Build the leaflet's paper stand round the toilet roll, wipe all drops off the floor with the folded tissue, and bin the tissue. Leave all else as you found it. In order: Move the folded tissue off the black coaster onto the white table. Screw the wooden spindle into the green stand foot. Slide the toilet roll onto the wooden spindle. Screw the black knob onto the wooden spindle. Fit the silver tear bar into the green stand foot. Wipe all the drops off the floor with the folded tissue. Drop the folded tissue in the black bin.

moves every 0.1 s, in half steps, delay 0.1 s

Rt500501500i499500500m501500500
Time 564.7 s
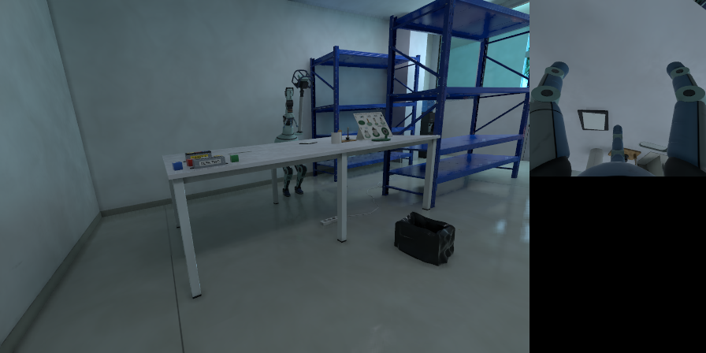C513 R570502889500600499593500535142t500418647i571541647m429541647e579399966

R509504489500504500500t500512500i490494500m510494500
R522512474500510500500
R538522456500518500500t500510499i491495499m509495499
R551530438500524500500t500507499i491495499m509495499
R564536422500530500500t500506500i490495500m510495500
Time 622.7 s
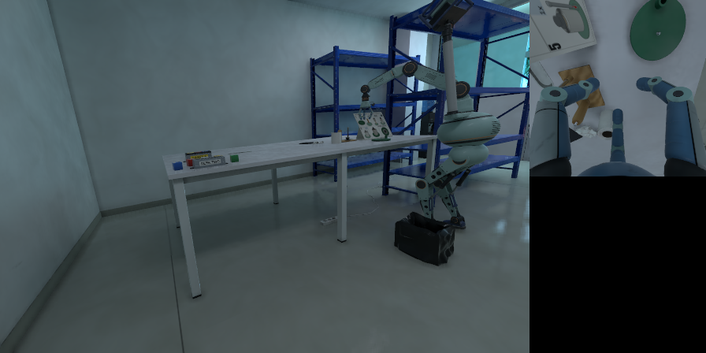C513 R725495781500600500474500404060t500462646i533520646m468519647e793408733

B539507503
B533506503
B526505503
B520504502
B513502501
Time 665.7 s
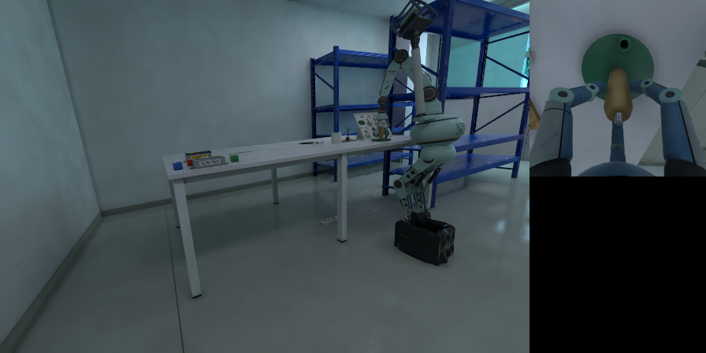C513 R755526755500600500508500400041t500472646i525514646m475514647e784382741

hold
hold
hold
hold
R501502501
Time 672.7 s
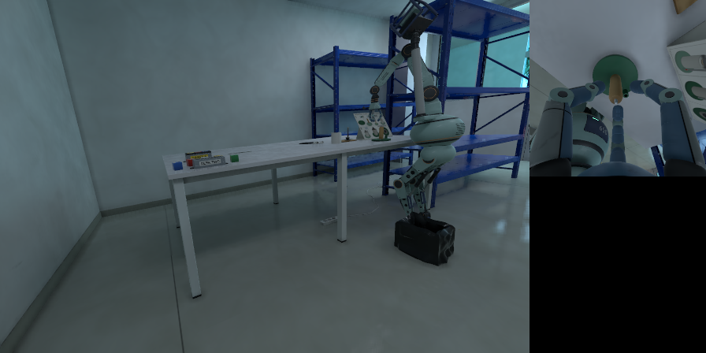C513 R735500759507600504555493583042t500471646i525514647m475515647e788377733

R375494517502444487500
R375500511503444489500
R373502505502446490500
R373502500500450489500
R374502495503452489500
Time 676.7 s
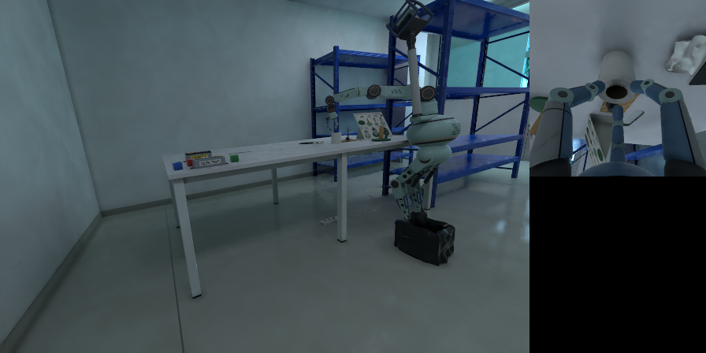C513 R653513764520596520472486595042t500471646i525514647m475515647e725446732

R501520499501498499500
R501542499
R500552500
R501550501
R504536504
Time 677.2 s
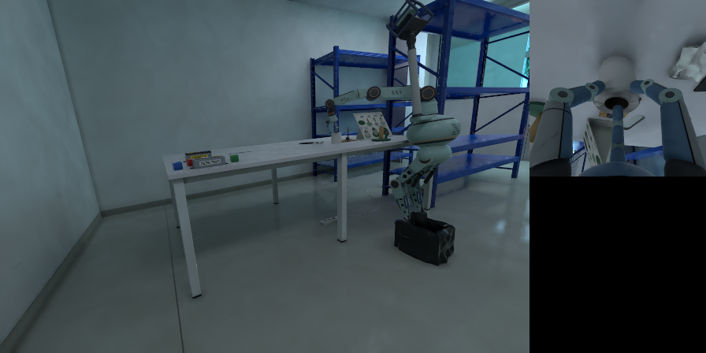C513 R653523763520596521471486595042t500471646i525514647m475515647e725450732

R506520506
R504508504
hold
hold
Rm503498501
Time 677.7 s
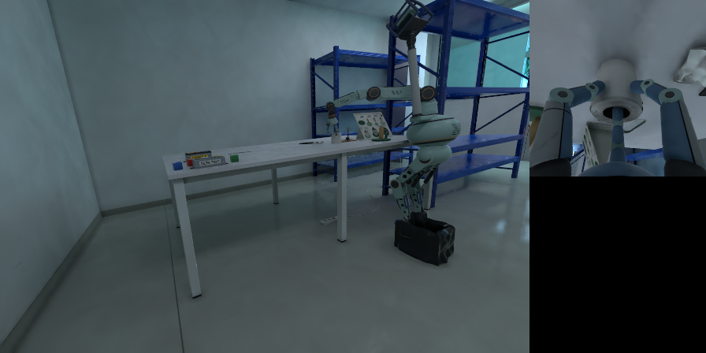C513 R654525764520596521471486595042t500471646i525514647m475515647e725449733

Rm505497499
Rm505497499
Rm506496498
Rm505497499
Rm505497499
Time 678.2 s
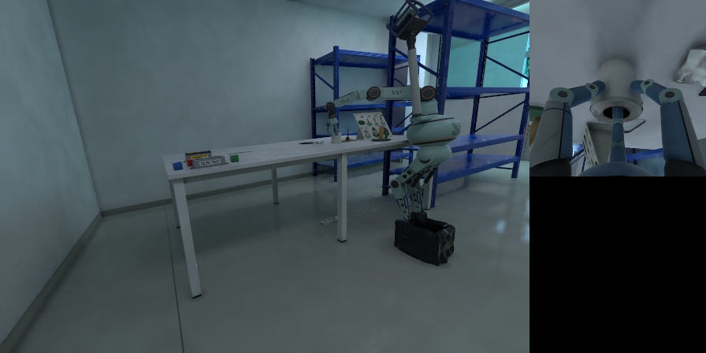C513 R654525764520596521471486595037t500471646i525514647m482511646e725449733

Rm505497499
Rm505497499
Rm505497499
Rm505497498
Rm505497498
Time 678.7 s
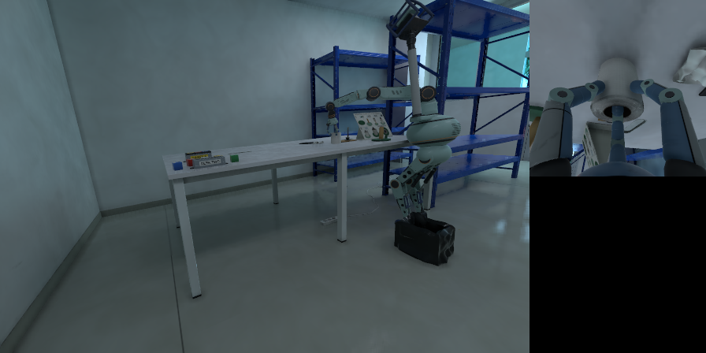C513 R654525764520596521471486595033t500470646i525514647m487508645e725449733

hold
hold
hold
hold
hold
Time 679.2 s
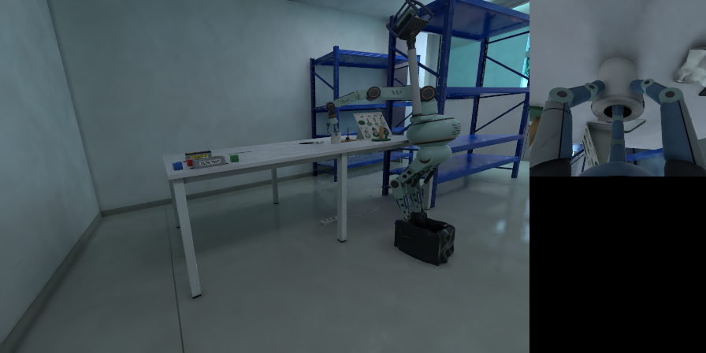C513 R654525764520596521471486595033t500470646i526514647m487507645e725449733

hold
R500498500
R500496500
R500494500
R500490500
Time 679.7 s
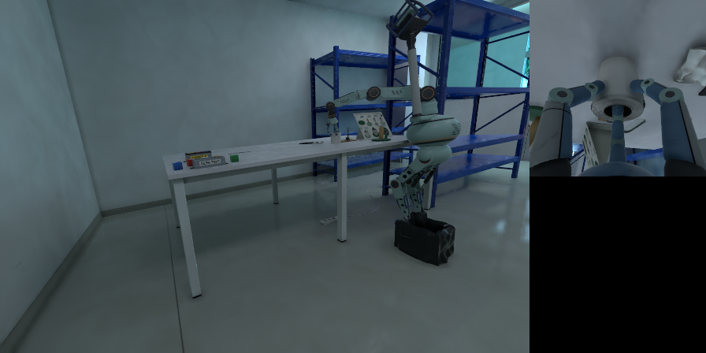C513 R654525764520596521471486595033t500470646i526514647m487507645e725449733

R500486500
R500484500
R500484500
R500486500
R500492500
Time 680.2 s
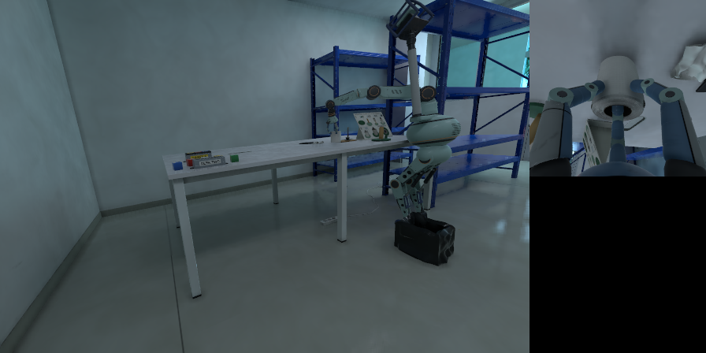C513 R654521764520596521471486595034t500470646i526514647m487507645e725447733

R500494500
hold
hold
hold
hold
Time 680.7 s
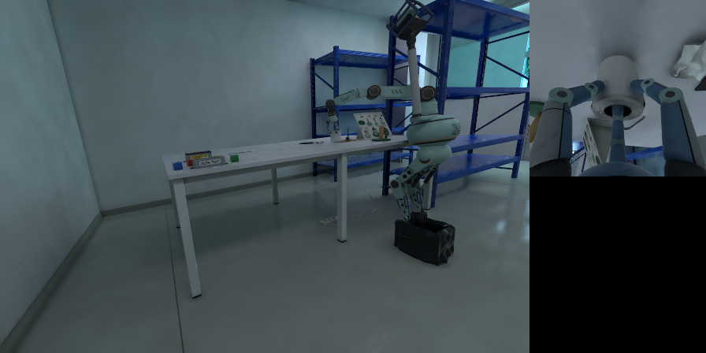C513 R654520764520596521471486595034t500470647i526514647m487507645e725447733

hold
hold
hold
hold
hold
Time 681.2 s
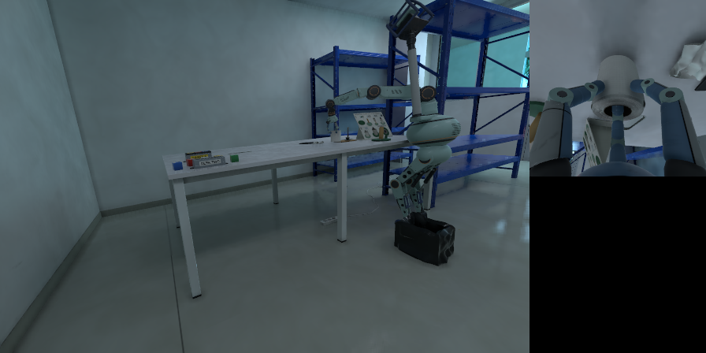C513 R654520764520596521471486595034t500470647i526514647m487507645e725447733

hold
hold
hold
hold
hold
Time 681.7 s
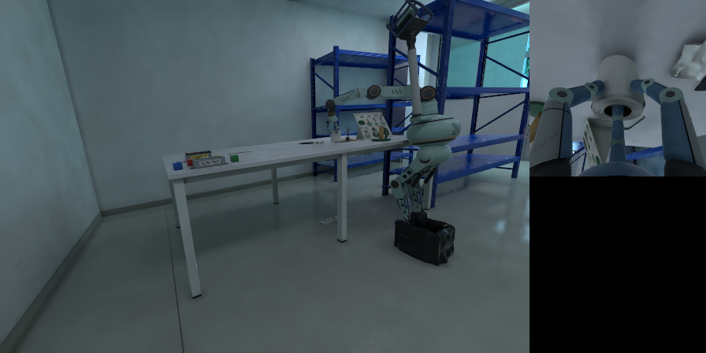C513 R654520764520596521471486595034t500470647i526514647m487507645e725447733

R503486500
R508472500
R525464501500502500500
R547460503500506500500
R571458505500510500500
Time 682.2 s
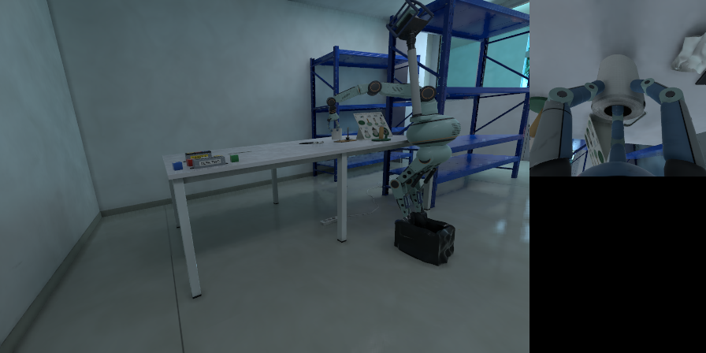C513 R659514765520596521472485595034t500470647i527514647m487507645e729433734

R586458504500510500500
R596458502500512497500
R599458502500512497500
R600458504500512497500
R599456505500514497500
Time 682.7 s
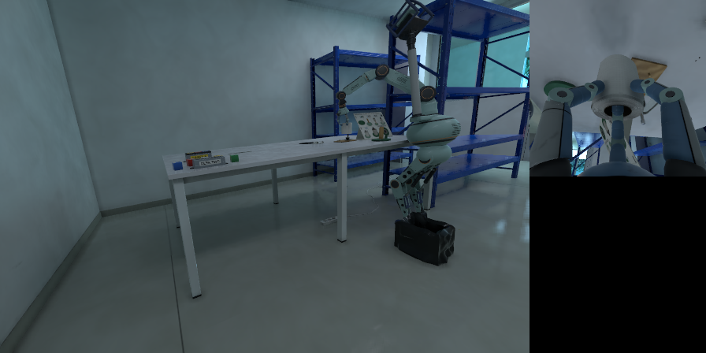C513 R684503766522596519482485597034t500470647i527514647m487507645e746404736

R599456505500514497500
R599458505499512496500
R595460504499512496500
R592460504500512497500
R582464505500512497500
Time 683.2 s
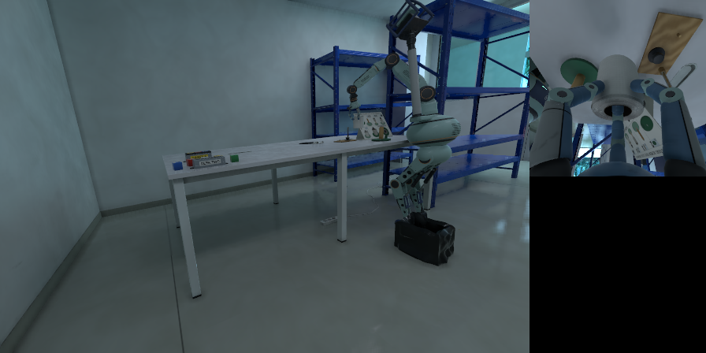C513 R710492768525595517493485599034t500470647i527514647m487507645e766386735

R572468503500510497500
R558474503499508499500
R547480503499506499500
R532486502500504497500
R521490502
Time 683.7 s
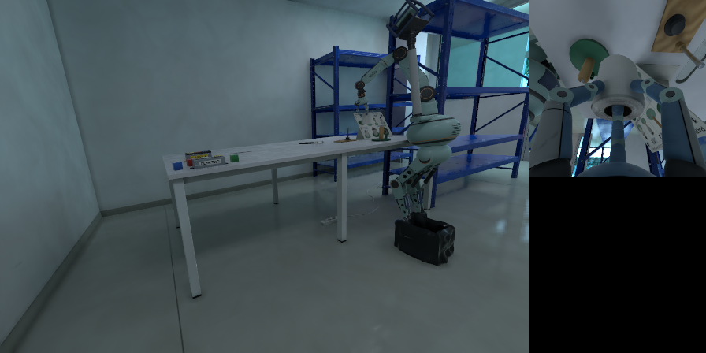C513 R725485769527595515500485599034t500470647i527514647m488507645e778379734

R511494500
R503498500499502499500
hold
hold
hold
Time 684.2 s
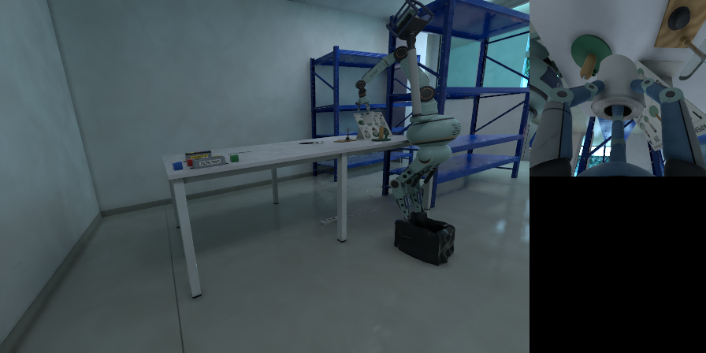C513 R727485769528595514501485599034t500470647i527514647m488507645e778379734

hold
hold
hold
R512500492
R524502482
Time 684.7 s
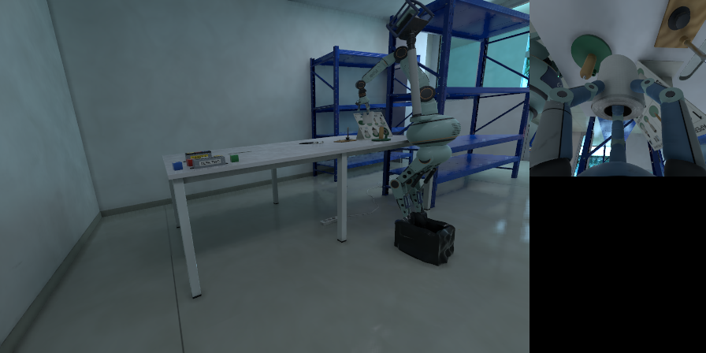C513 R727485768528595514501485599034t500470647i527514647m488507645e779378733

R537502473
R545502466
R553504457
R559506452501500499500
R561508453
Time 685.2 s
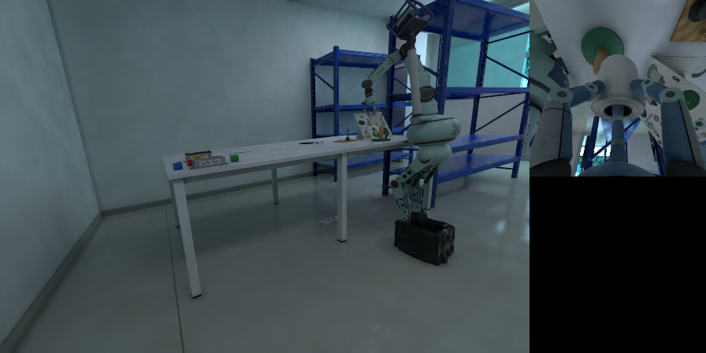C513 R740486758528595515500485599034t500470647i527514647m488507645e789373728

R555510459
R539520471
R520532484
R507540493
R501544499
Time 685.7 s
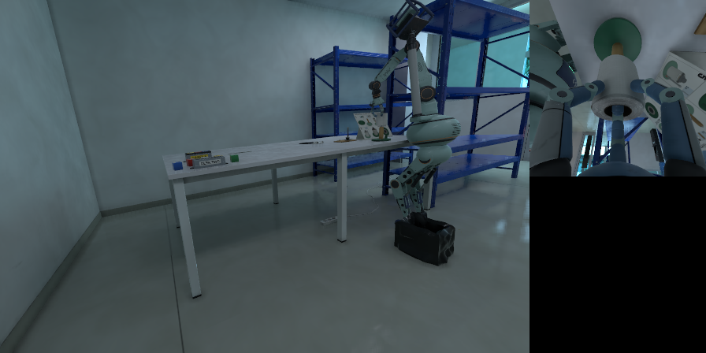C513 R749493752528595515501484599034t500470647i527514647m488507645e792372727

R500550500
R500554500
R500558500
R500556500
R500552500
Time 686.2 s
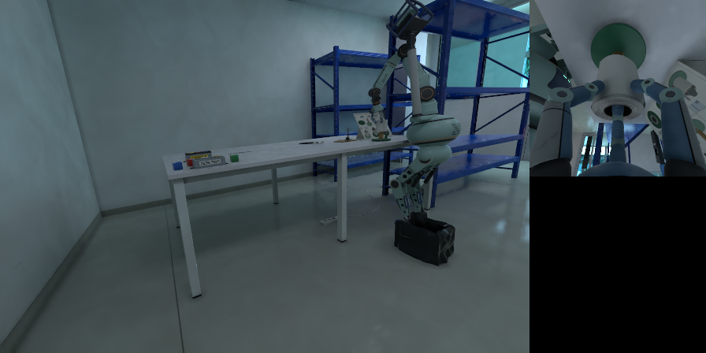C513 R749508752528595515501485599034t500470647i527514647m488507645e780377731

R500544500
R500532500
R500520500
R500510500
hold
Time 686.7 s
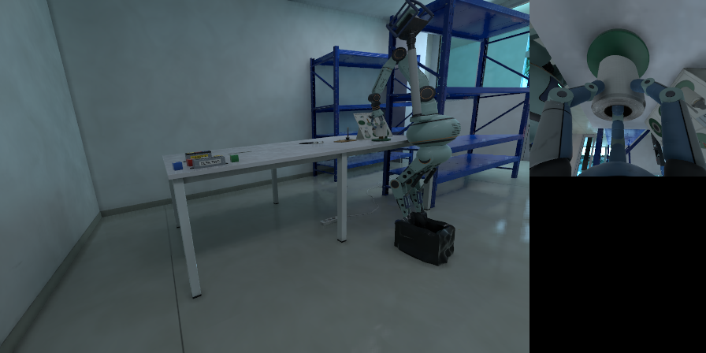C513 R749516752528595515501484599034t500470647i527514647m488507644e774381734

Rm502499499
hold
hold
hold
hold
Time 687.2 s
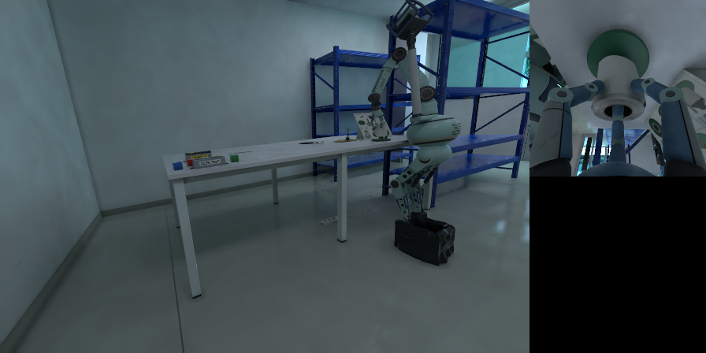C513 R749516752528595515501484599034t500470647i527514647m488507644e774381734

Rm501499500
hold
hold
hold
hold
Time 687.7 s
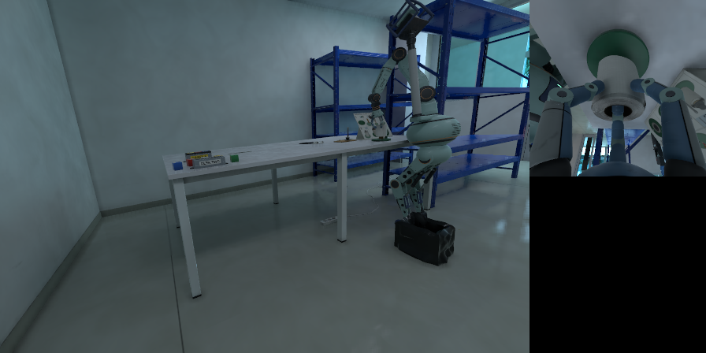C513 R749516752528595515501484599034t500470647i527514647m488507644e774381734

hold
hold
R500500500t500497500i502503500m483509502
R499498499t500493500i505505500m475514502
R497496497t500493500i505506499m473515501
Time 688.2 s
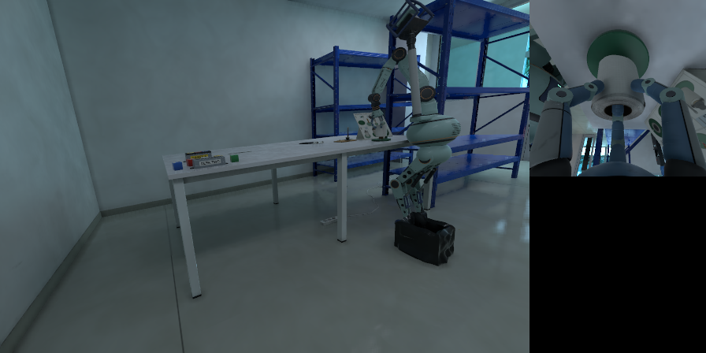C513 R748515751528595515501484599041t500467647i529516647m483510644e774381734

R497494497t500497500i503502500m473515502
R499490499m475514502
R499488499t500501500i500499500m479512502
R497480497m495503502
R493470498m509495501
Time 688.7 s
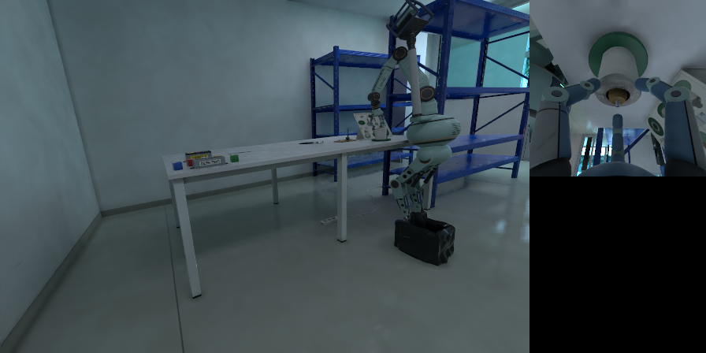C513 R747512751528595515500484599067t500464647i532518647m456526646e776379732

R490466504497494500500m513493501
R483468514494482500500
R464484532487462501500m505497500
R445506544479442501500
R434520555476428501500
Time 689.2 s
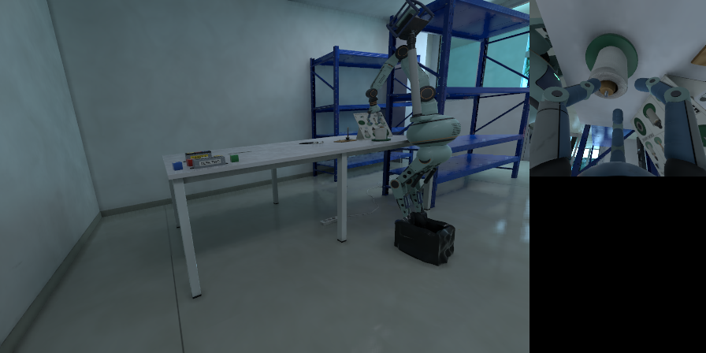C513 R739507756524596513474494596057t500464647i531518647m468518647e777379733

R429522562474422502500
R432522565477420505500
R433522566479418507500
R435522565481418507500
R435522565483418508500
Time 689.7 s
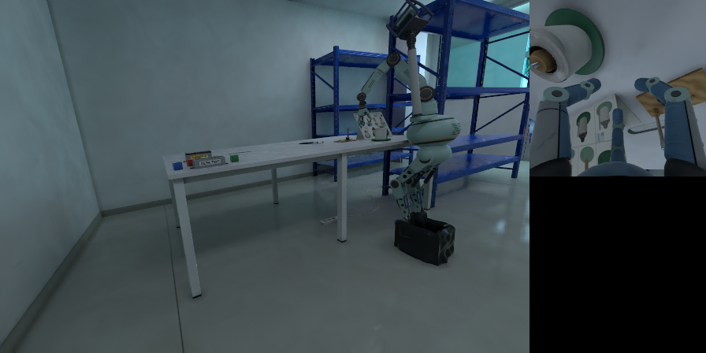C513 R721513773514599506416509553057t500464647i531518647m468518647e767389743

R436522569487416510500
R439522569488418511500
R445522564490424510500
R450520558493430510500
R459514550496442510500
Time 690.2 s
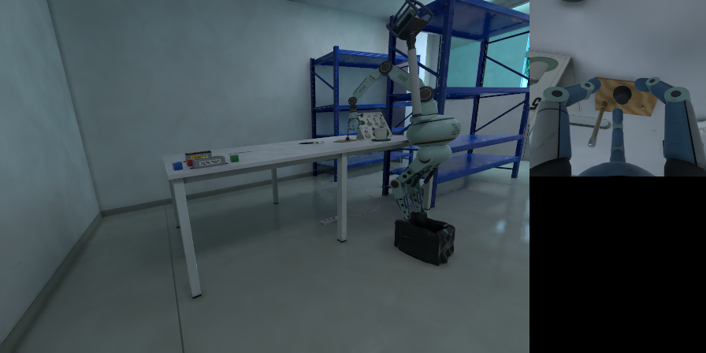C513 R704519790504600501402504483057t500464647i531518647m468518647e759401754

R469512540497454508500
R477508528498466507500
R484506518500476503500
R493502510500488503500
hold
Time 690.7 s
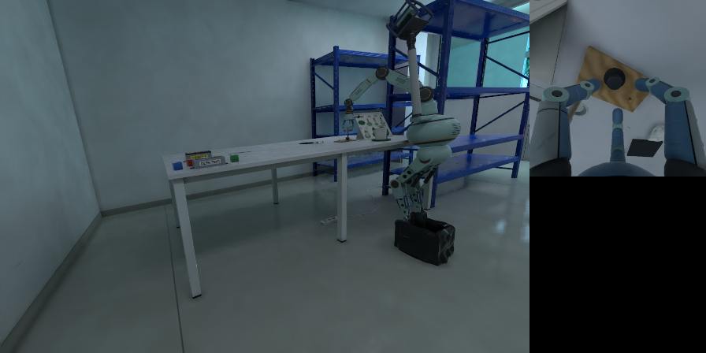C513 R699521797500600499411500455057t500464647i531518647m468518647e757407758

hold
hold
hold
R496518504t500505500i496498500m505497500
R493536510
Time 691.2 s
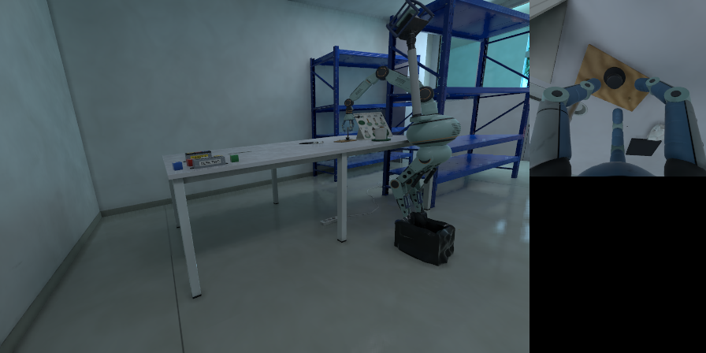C513 R698522798499600500410499455055t500465647i531518647m469518647e756407758

R491554514t500501500i499500500m501499500
R491560514t500508498i490494497m510495497
R494556508t500501500i499500500m501499500
R496548504t500506499i493496498m508496498
R499536501t500497501i503502501m497502501
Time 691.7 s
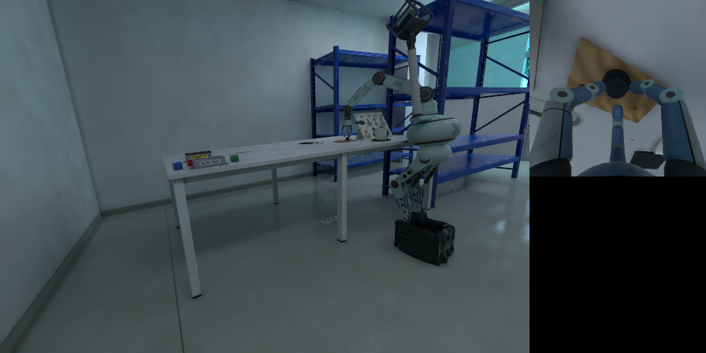C513 R696536800500600499411499455040t500471646i524514645m476514646e751418762

R500524500
R500512500
hold
hold
hold
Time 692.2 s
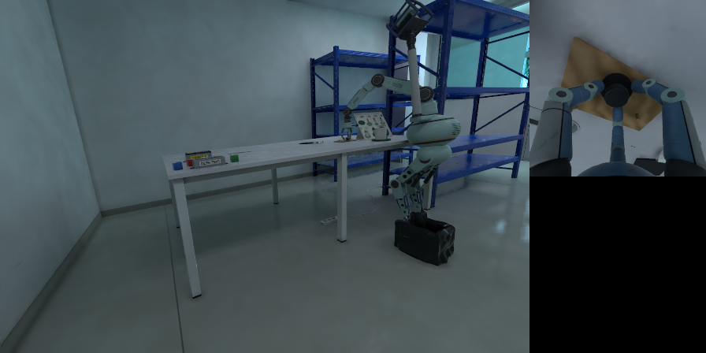C513 R696540800499600499410499455046t500469647i527516646m474515646e751420763

Rt500505500i497498500m504498500
hold
Rt500505500i497498500m504498500
Rt500505500i497498500m504497500
Rt500505500i497498500m504497500
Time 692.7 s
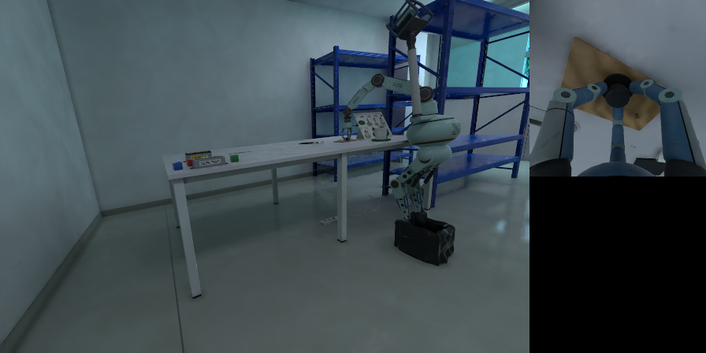C513 R696540800499600500410499455036t500475647i523514646m478513646e751420763

Rt500505500i497498500m504497500
Rt500501500i500500501m501500500
Rt500507497i492495497m508495496
Rt500514493i484491492m516490491
Rt500518491i478487488m522487487
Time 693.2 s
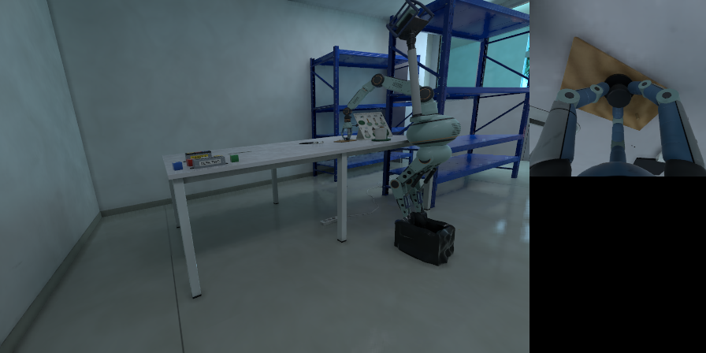C513 R696540800499600499410499455030t500478646i521513646m480512646e751420763

Rm521488488
Rt500511495i486491493m514491493
hold
hold
R501484499
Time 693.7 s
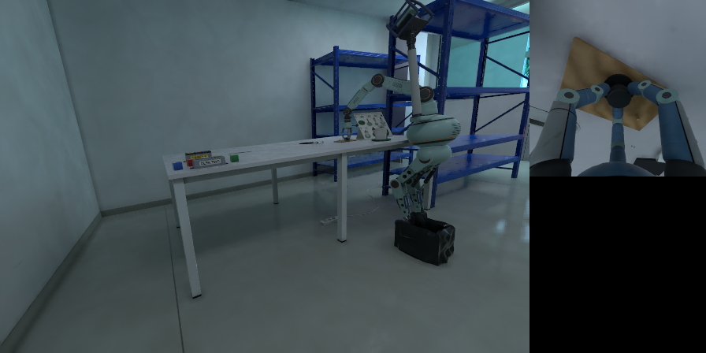C513 R696540800499600499410499455030t500478646i521512646m480511646e751420763

R503464497500498500500
R507442493500494500500
R513424485500488500500
R525408471500474500500
R536402460499460499500t500513495i484490492m517491492
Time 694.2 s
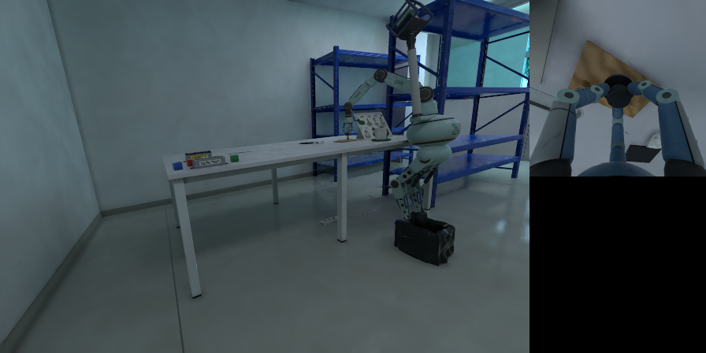C513 R699523797499600500416499446030t500478646i521512646m480511646e757407758

R544398453499454499500t500515493i482489490m519490490
R547402450499452499500t500516493i479488489m521488489
R554422443499446499500
R562444438499438499500
R567472434499432499500m520489489
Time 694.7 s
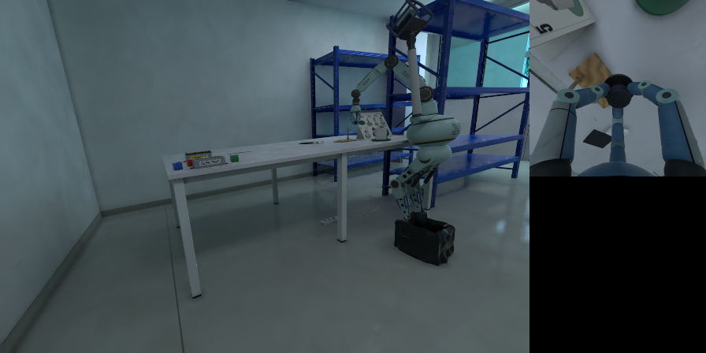C513 R713500783499600500451499413029t500478646i521512646m481511646e773386745

R572490431499428499500
R575500431499426499500
R575500431499426499500
R577500433499426499500
R577498435499428499500
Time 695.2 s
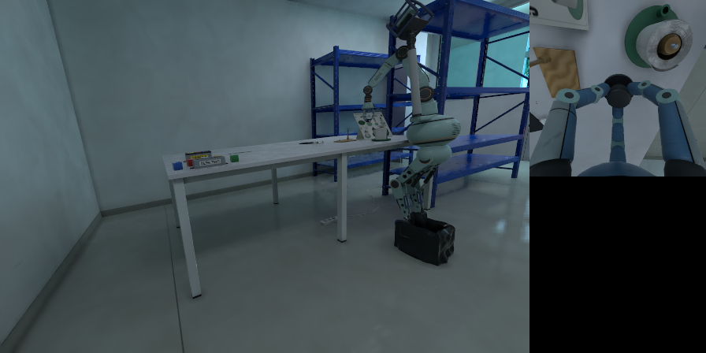C513 R734499764500600500517500401029t500478646i521512646m481511646e788375734

R574498441499432499500
R566500448499440499500
R555500456499450499500
R543500464499458499500
R532500475499470499500t500514494i482490491m517491491
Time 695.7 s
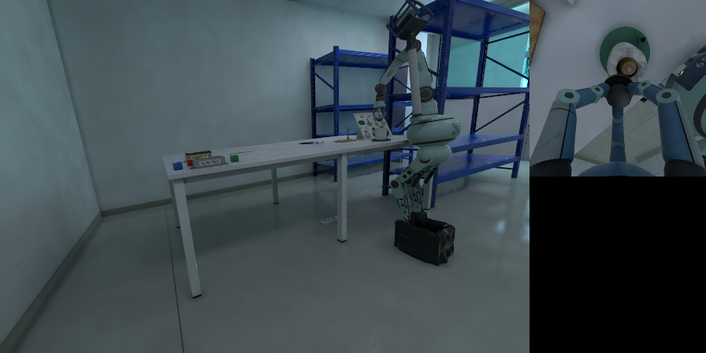C513 R750499751501600500565500424029t500478646i521512646m481511646e800370726

R522500485499480499500t500512495i485491492m515492493
R512500492t500511495i486492493m514492493
hold
R500500500500500500500
hold
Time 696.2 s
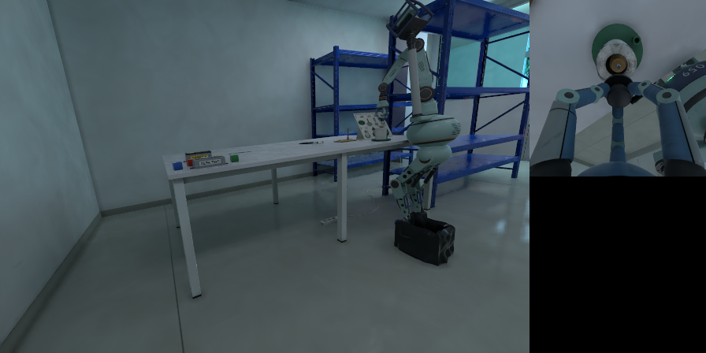C513 R753499749501600500571499430030t500478646i521512646m481511646e803370725

hold
R504506516499508499500
R508516528499514499500
R506524530499514499500
R505528523499510499500
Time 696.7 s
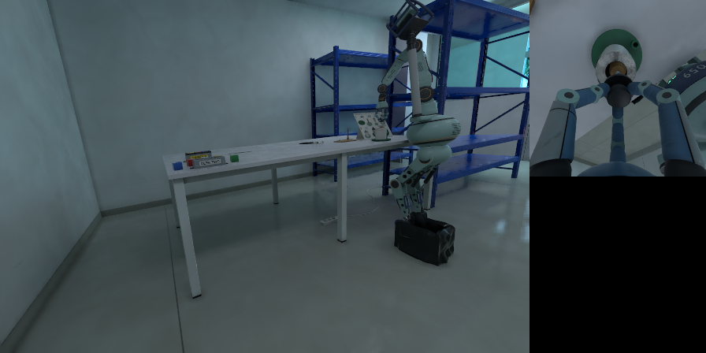C513 R754502754502600498566498425030t500478646i521512646m481511646e799371728

R504526513500506500500
R501518504
R500508500
hold
hold
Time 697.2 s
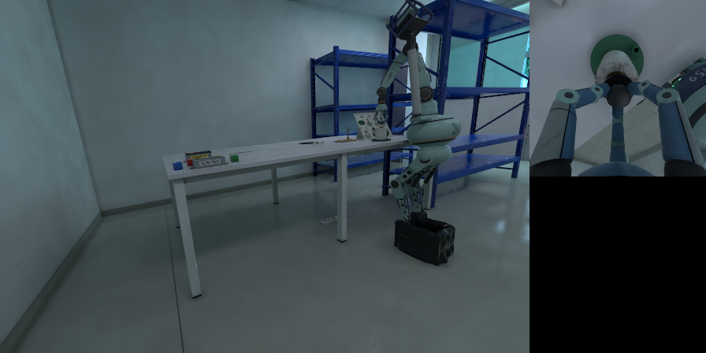C513 R755507755502600498564498423030t500478646i521512646m481511646e796372730

R500500500
R503502500
R503504500
R500506500
R500506500
